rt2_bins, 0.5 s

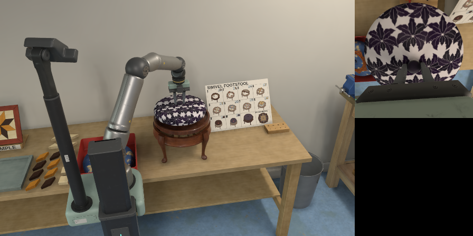R 471 -364 324, 0 0 -100, -1 -100 0, 35. Base. Camera -1109 -142 1224, 84 -11 -53, -16 -99 -5

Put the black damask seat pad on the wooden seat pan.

0 125 123 117 128 128 128 196 128 128 128
